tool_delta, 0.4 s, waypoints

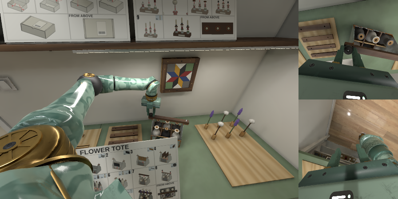R 517 424 -193, 2 100 -1, -73 1 -69, 48. L 11 460 515, 0 100 1, 97 1 -23, 26. Base. Head 42 34. Camera 1465, 0 56 83, 100 0 0

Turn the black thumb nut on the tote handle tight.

R500500500500500500501 L500500500500500504516 B500500500
